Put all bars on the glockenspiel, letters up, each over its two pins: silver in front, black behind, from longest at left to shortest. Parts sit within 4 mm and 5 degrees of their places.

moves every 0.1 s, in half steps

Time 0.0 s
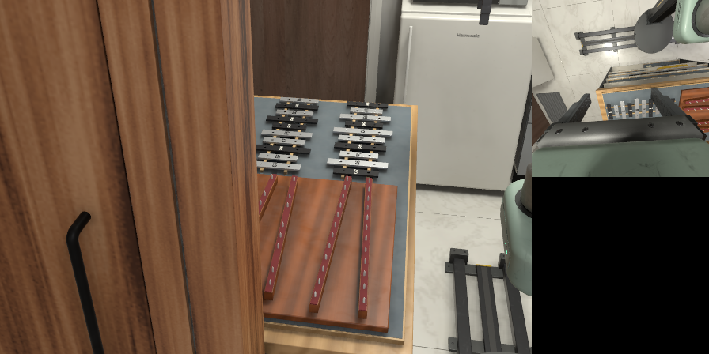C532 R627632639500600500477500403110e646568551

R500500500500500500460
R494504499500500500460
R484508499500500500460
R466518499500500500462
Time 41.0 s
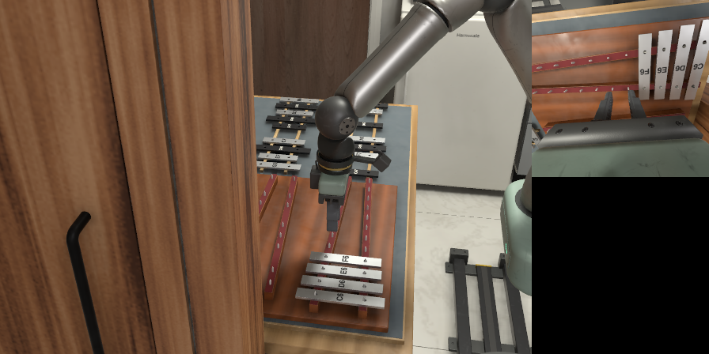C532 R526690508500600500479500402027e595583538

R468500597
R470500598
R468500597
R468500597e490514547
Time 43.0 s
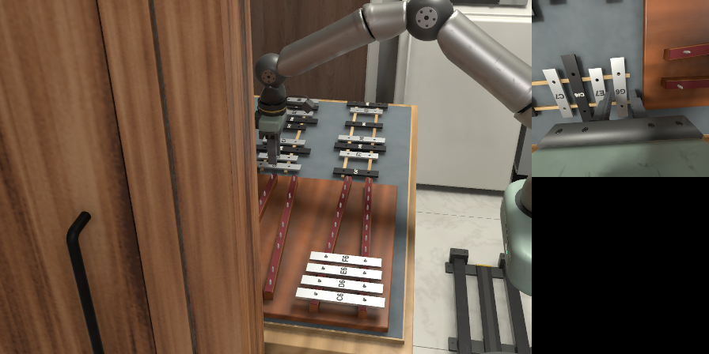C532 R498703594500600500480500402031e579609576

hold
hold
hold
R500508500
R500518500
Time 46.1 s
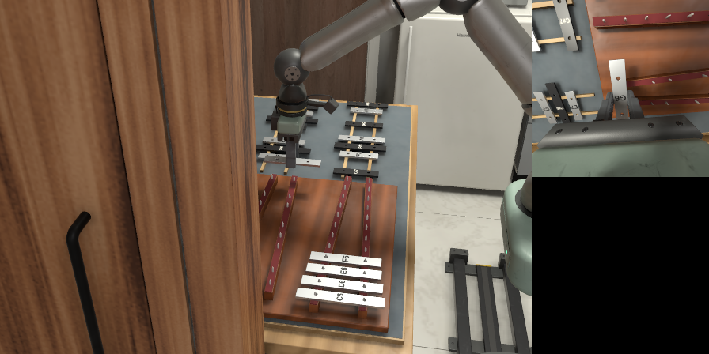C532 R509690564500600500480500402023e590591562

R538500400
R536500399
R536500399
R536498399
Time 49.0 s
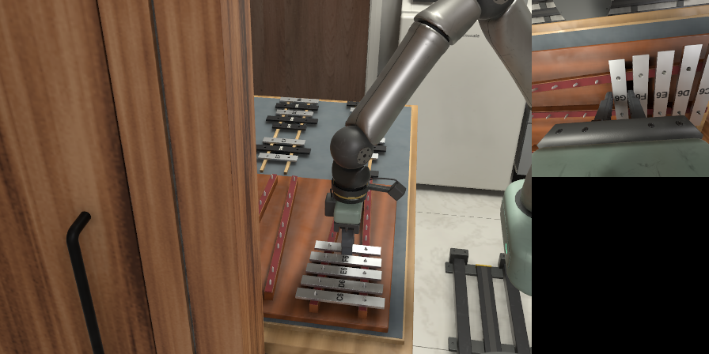C532 R533702502501600500480500402026e592585536

R500484500
R500466508
R503450523
R510450549
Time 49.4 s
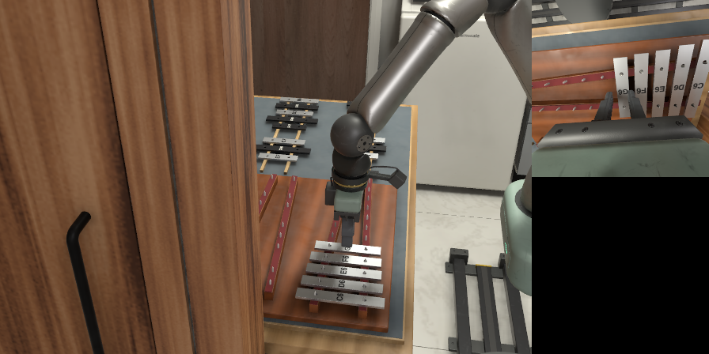C532 R533695504501600500480500402026e597582537

R515468579
R519484598500500500505
R520494605
R522500607
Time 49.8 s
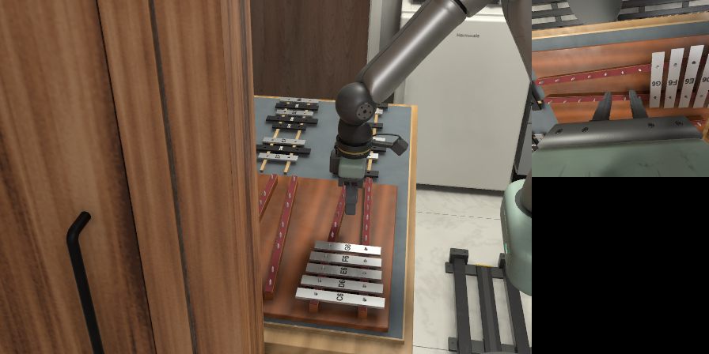C532 R537690525500600500480500402031e606577544

R520502607
R520500605
R520498605
R520500605
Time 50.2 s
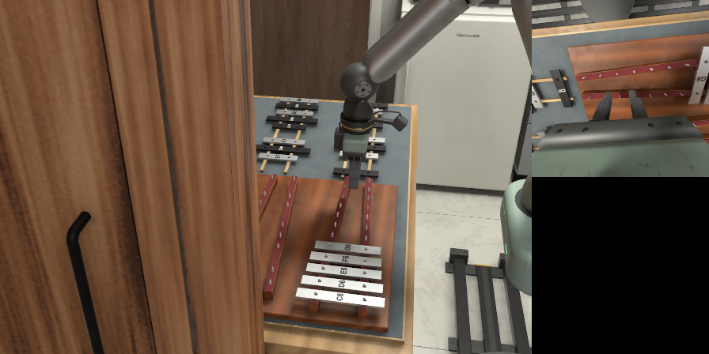C532 R541690548500600500480500402031e612575551

R520502607
R520500607
R520500605
R520500605e512506539
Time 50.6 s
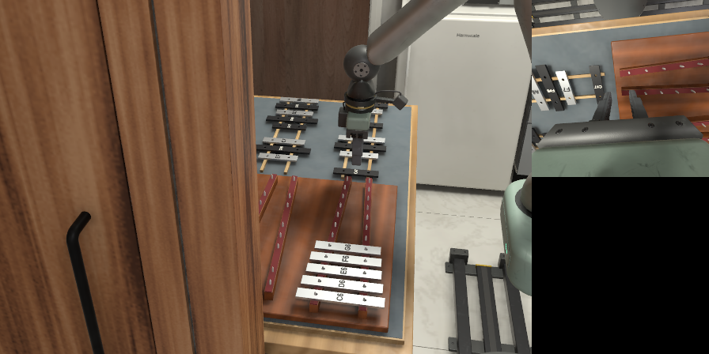C532 R545690572500600500480500402031e614575558

R520500607
R520500607
R520500603
R520500605
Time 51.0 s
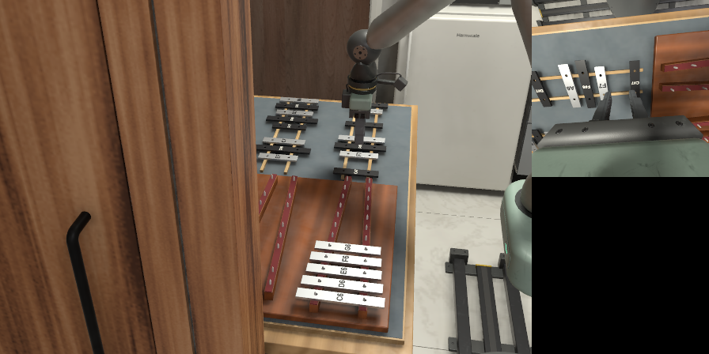C532 R550690596500600500480500402031e616578567

R520500607
R520512603
R518530596
R514546575
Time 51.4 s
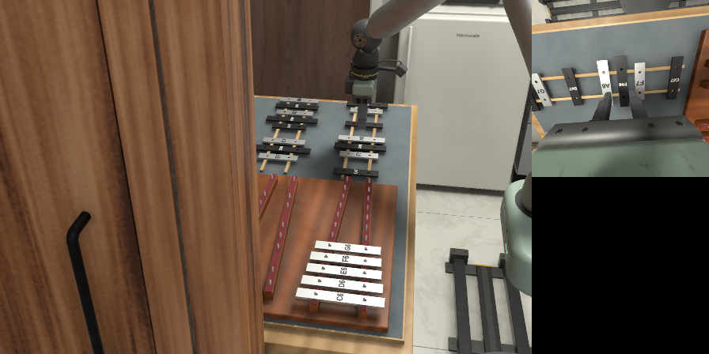C532 R554692616500600500480500402031e615582578

R509554545
R502546519
R501526506
R500510500
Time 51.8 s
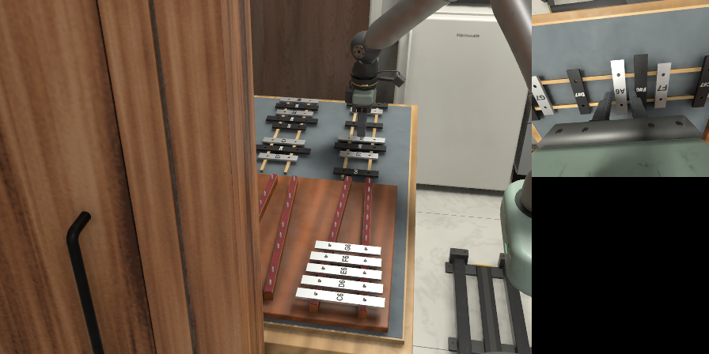C532 R555703625501600500480500402031e612587584

hold
hold
hold
R500510498
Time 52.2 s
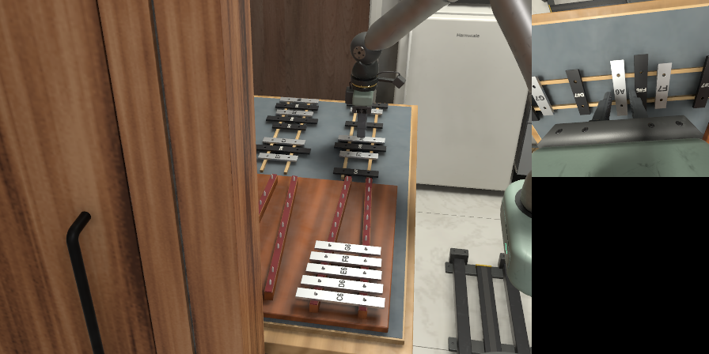C532 R555703625500600500480500402031e612587584

R500520498
R500524500
R500522500
R500516500
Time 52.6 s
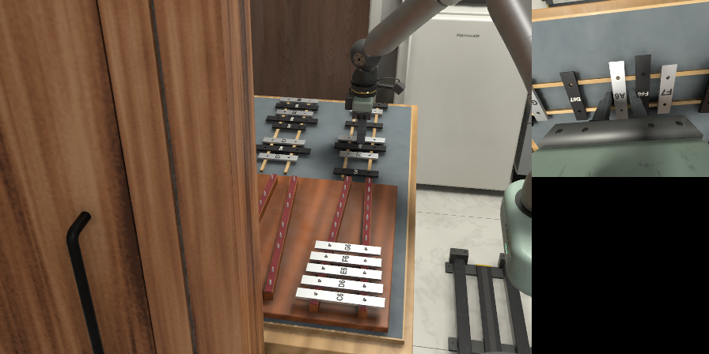C532 R555708625500600500479500402031e610589585

R500510500
R500504500500500502500
hold
hold
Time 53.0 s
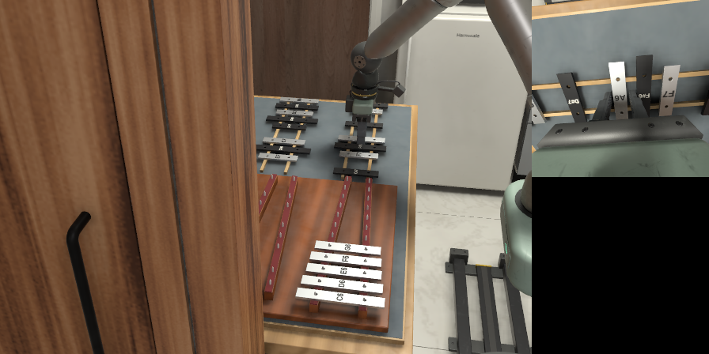C532 R555709625500600500480500402031e610590586

R500500500500500500497
hold
R500500500500500500497
hold
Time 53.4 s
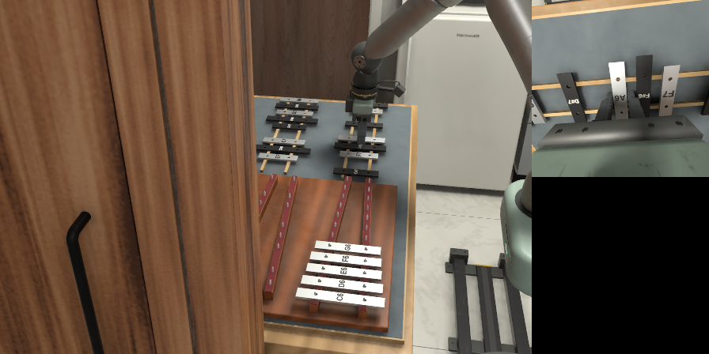C532 R555709625500600500480500402025e610590586

R500500500500500500497
hold
R500500500500500500497
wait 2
R500490500
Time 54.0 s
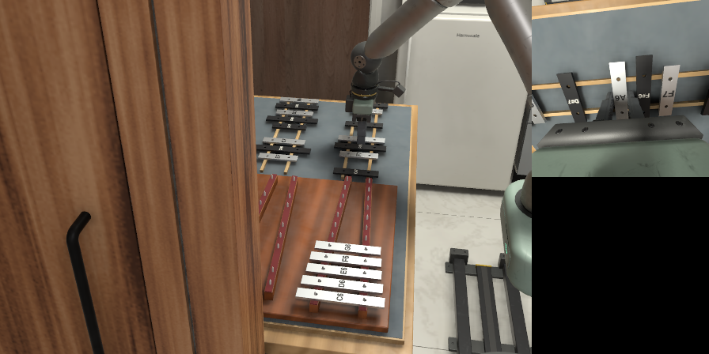C532 R555709625500600500480500402023e610590586

R500476500
R500456498
R500438492
R494430470
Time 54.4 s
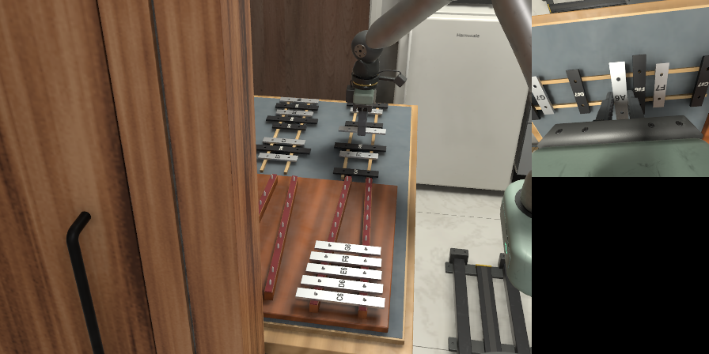C532 R555702624500600500480500402023e613586582

R488434444
R483458418
R482484404
R481498400
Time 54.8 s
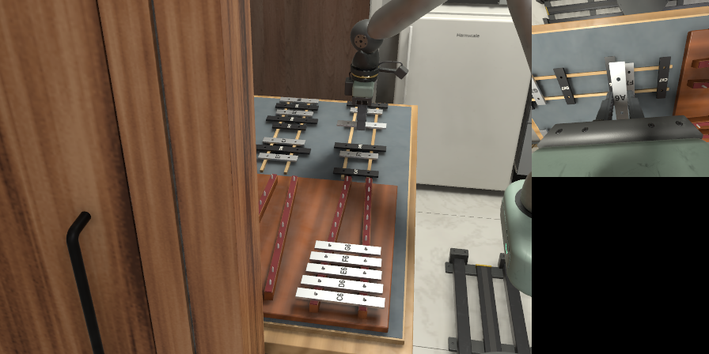C532 R552690607499600500480500402023e616579571

R481500400
R481500398e499488467
R481498398
R481500400
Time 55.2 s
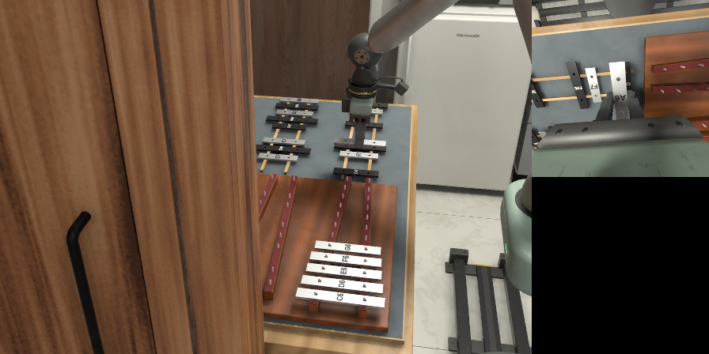C532 R548690585500600500479500402023e616576562

R479500399
R479500399
R481500400
R481500400
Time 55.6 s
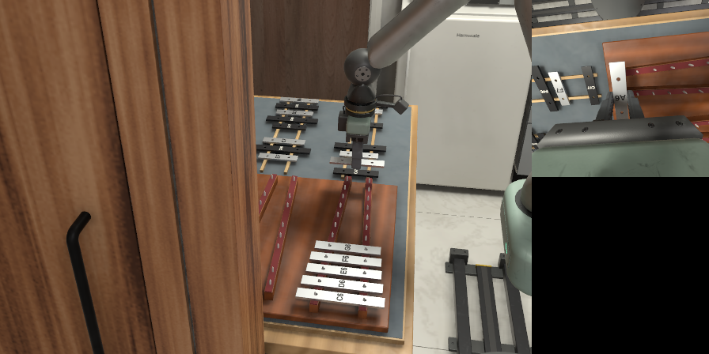C532 R544690562500600500480500402023e614575555

R481500400
R481500400
R481500400
R481500398
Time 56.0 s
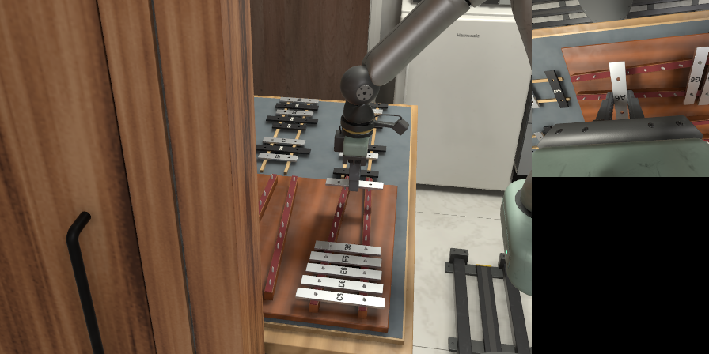C532 R540690539500600500480500402023e610575548

R481500400
R481506402
R482516406
R485524427e463520484
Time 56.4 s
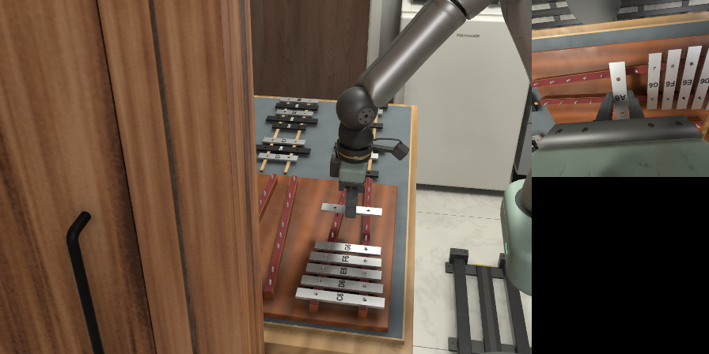C532 R536692517500600500479500402023e603578541

R491530455
R496524481
R500512492500500500500
R500504500
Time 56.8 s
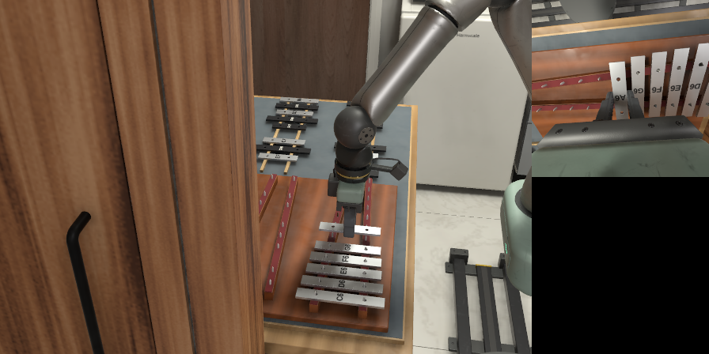C532 R534697511500600500480500402023e598581540

hold
hold
hold
R502506500
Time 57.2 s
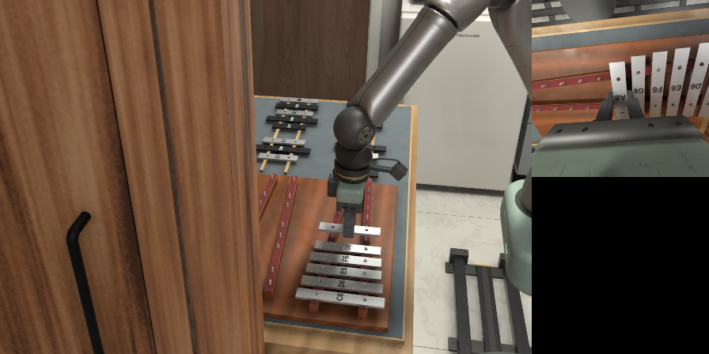C532 R534697511500600500479500402023e598581540

R502514502
R500518502
R500518500
R500514498
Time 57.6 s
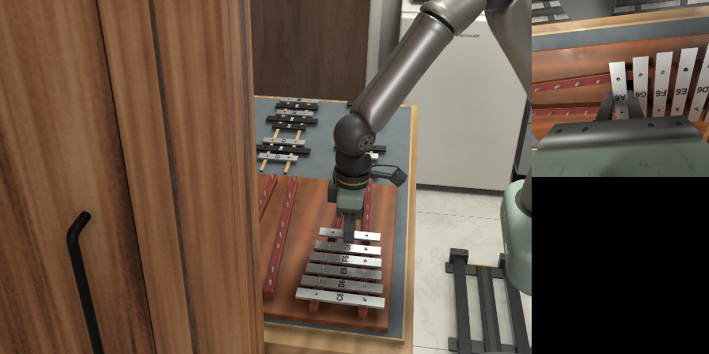C532 R535701511500600500479500402023e596582540

R500510500
R498506500
hold
hold
hold
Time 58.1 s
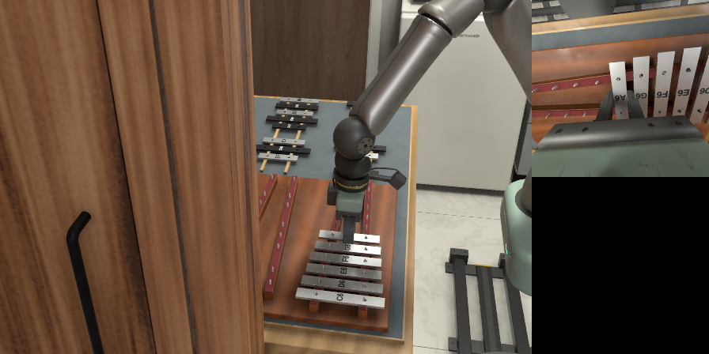C532 R534702511500600500479500402023e595583540

R500500500500500500503
hold
R500494500
R500482500
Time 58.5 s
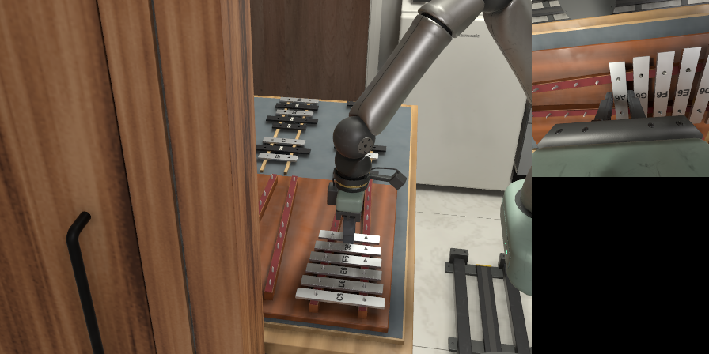C532 R534702511500600500479500402026e595583540

R498466508
R497450522
R491452549
R484468581
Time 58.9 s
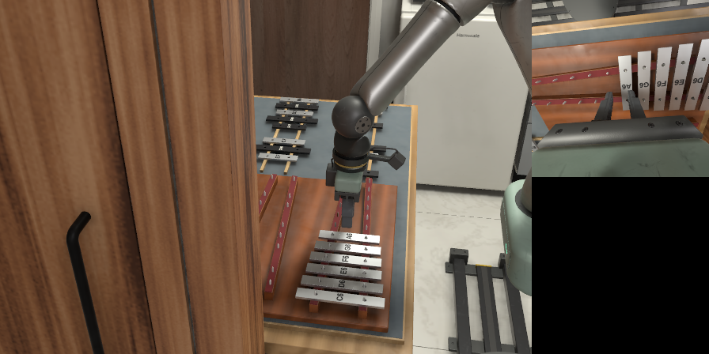C532 R534693515500600500479500402026e601579542

R479484598498500498505
R479494604
R479500606500500500500
R479502606
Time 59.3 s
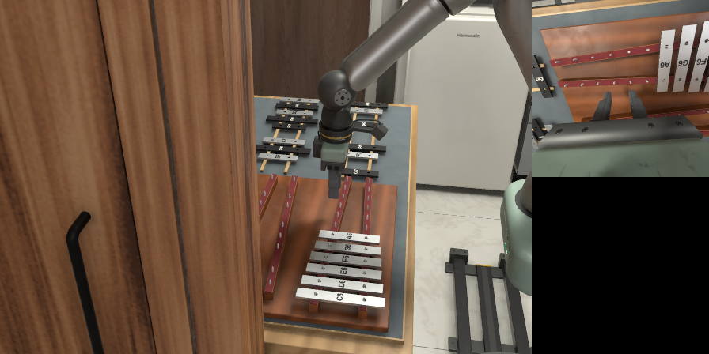C532 R528690539501600500479500402031e602580550

R479502606
R479500606
R479500604e492518547
R479500606
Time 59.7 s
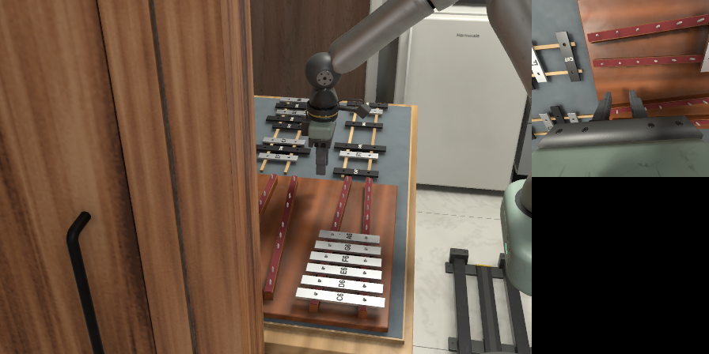C532 R524690563500600500479500402031e600583560

R479500606
R479500604
R479500606
R479500606
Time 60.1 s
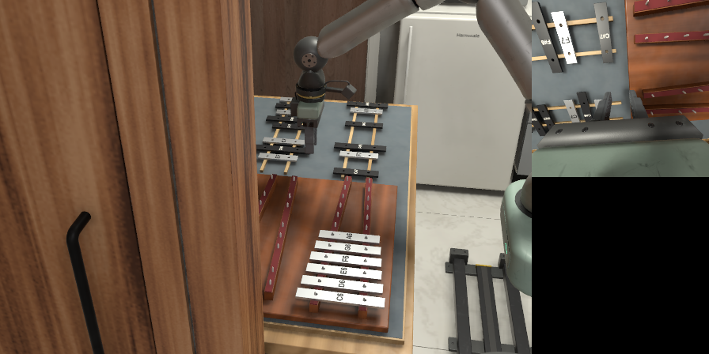C532 R519690584501600500480500402031e596589570

R479500604
R479500604
R479502606
R479502606
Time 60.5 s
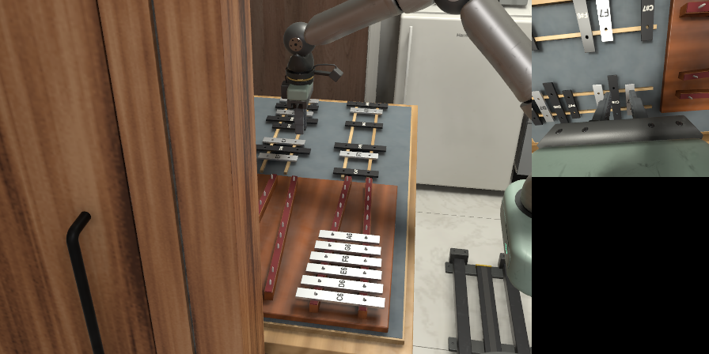C532 R514690610501600500480500402031e592598581

R479500606
R477500604
R479502594
R485502577
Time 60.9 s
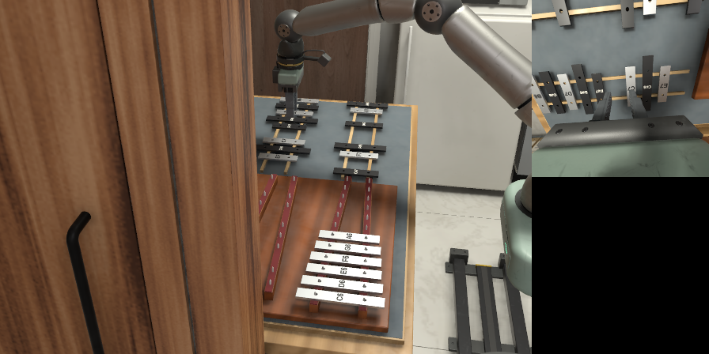C532 R509690633501600499480500402031e586613590

R489500551502500502500
R494500525
R498498510
hold
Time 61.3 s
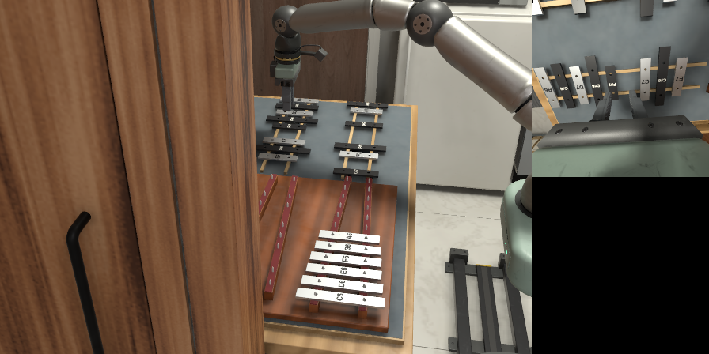C532 R508690641500600500480500402031e584619593

hold
hold
B500496500
B500486500
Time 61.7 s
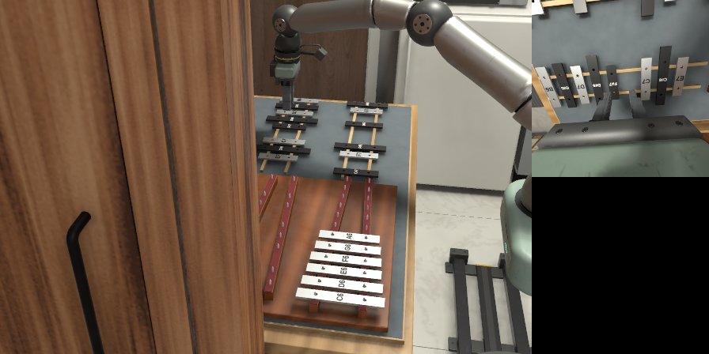C532 R508690641500600500480500402031e584619594

B501472500
B502459500
B501449500
B501444499
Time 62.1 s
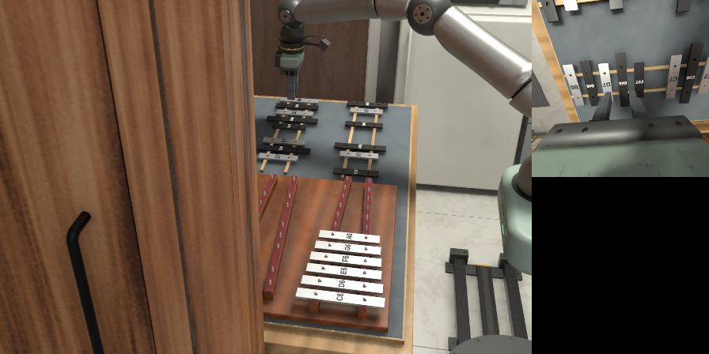C532 R512690661500600500479500402031e588619610

B502443499
R498502500 B502447500
B501454500
B501465500
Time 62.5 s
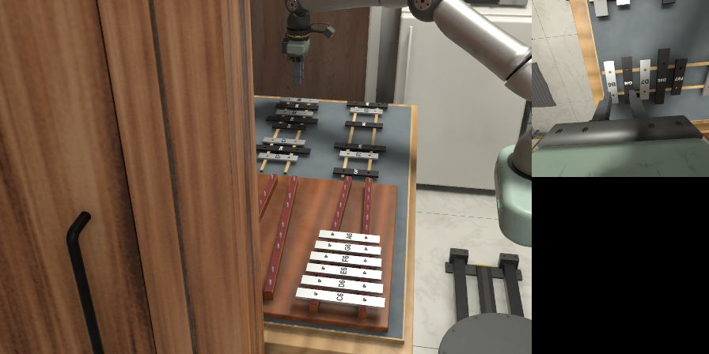C532 R517690683500600500479500402031e593619634

B501478500
hold
hold
hold
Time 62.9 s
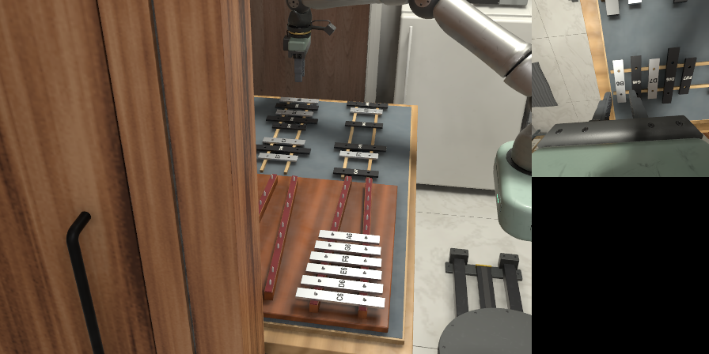C532 R517690686500600500479500402031e594619639

hold
hold
hold
R500522502
R499548504
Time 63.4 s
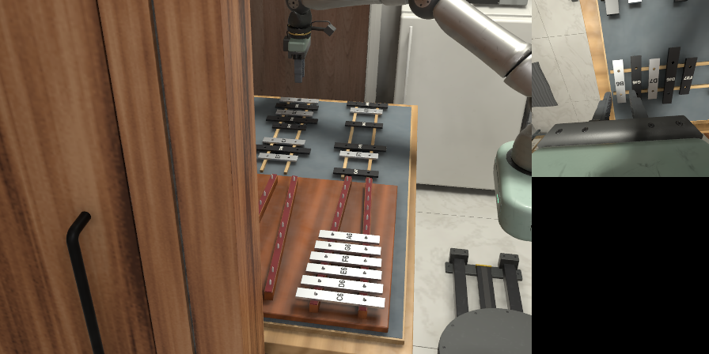C532 R517691686500600500479500402031e593620639

R500570502
R500576500
R500558500
R500534500
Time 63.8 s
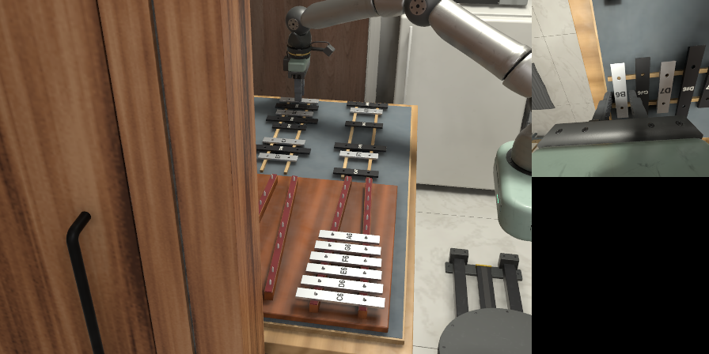C532 R517707687500600500479500402031e592625641

R500516500
R500510500
hold
hold
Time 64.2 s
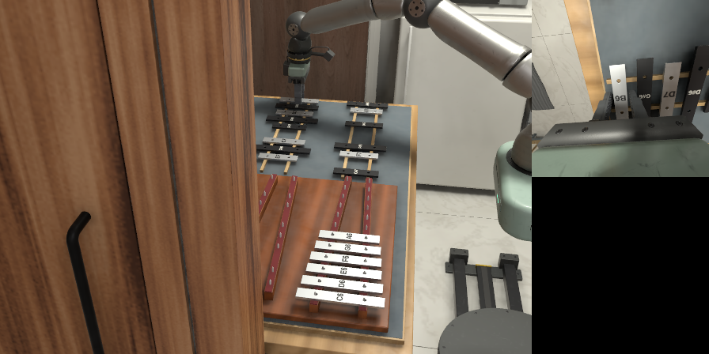C532 R517709687500600500479500402031e592626641

R500500500500500500497
hold
R500500500500500500497
hold
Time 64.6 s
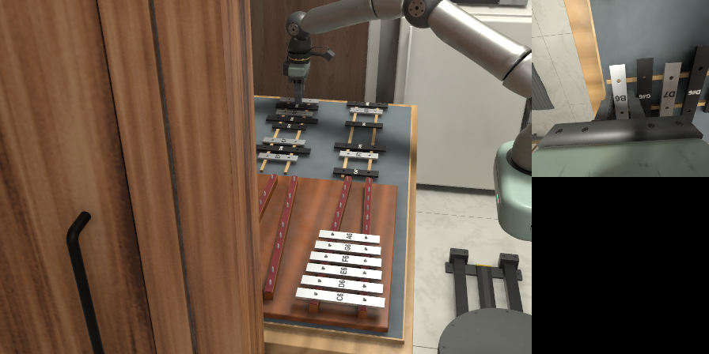C532 R517709687500600500479500402026e592626641

R500500500500500500497
hold
R500498500500500500497
hold
hold
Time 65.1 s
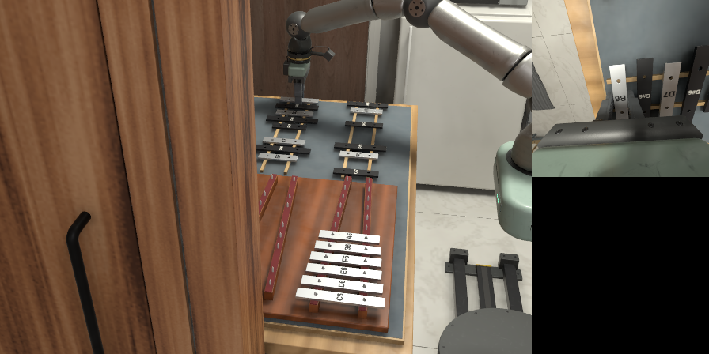C532 R517709687500600500479500402023e592626641

R500490500
R500476500
R500452498
R500434492
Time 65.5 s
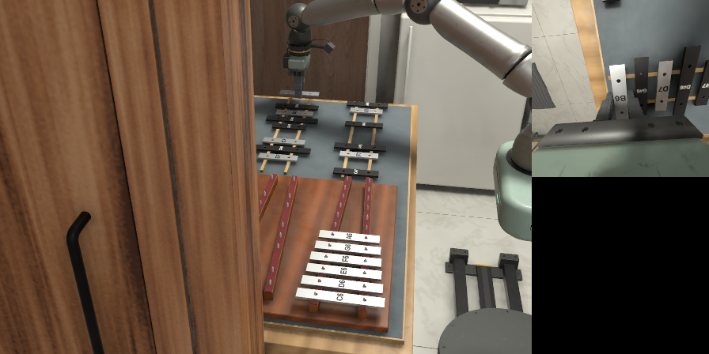C532 R517704687500600500479500402023e592623640

R503428466
R508436436
R509460412
R510486400
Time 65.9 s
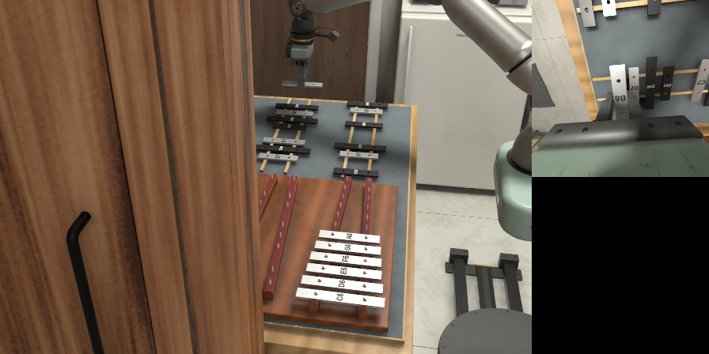C532 R519691674499600500479500402023e596609633

R511498396
R513498394
R513500394
R511500394e515462460
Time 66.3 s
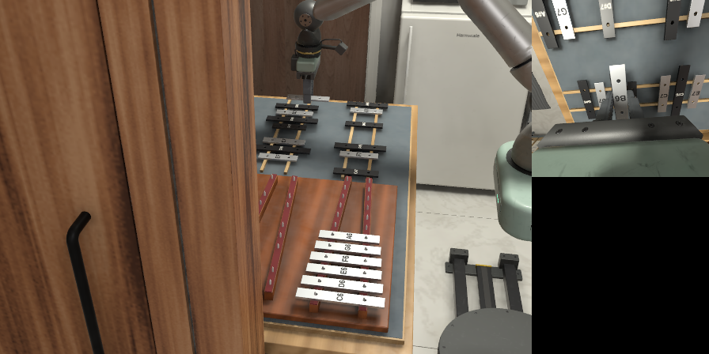C532 R522690647500600500479500402023e600597622

R511500396
R510500398
R511500394
R511500394
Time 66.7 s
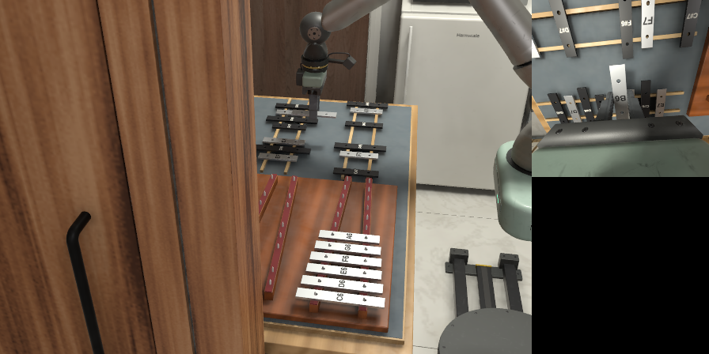C532 R524691624500600500479500402023e603590613

R511498396
R511498394
R511500394
R512500396
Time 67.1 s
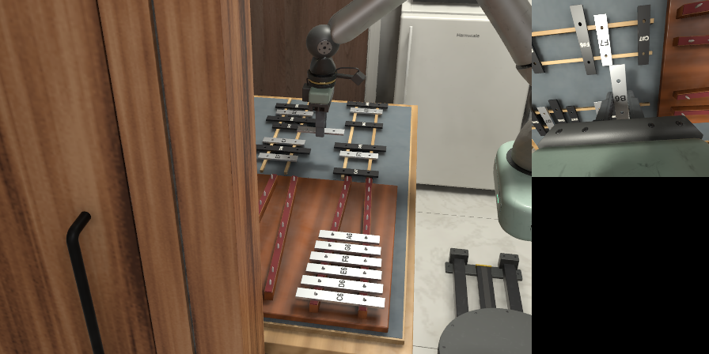C532 R527691600500600500479500402023e605585602

R512500396
R511500396
R511500394
R511500396
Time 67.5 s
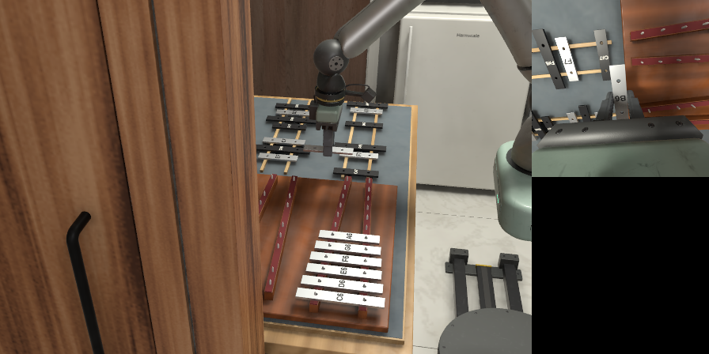C532 R529691580500600500479500402023e605583593

R511498396
R511498396e493504468
R511500394
R511500396
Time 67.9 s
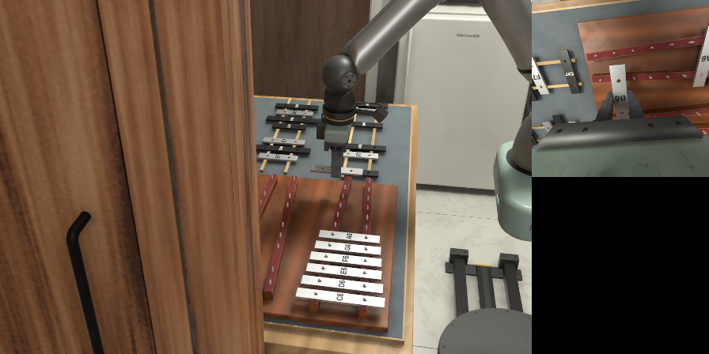C532 R532690553500600500479500402023e604584584

R513500394
R512502396
R511506396
R509512402
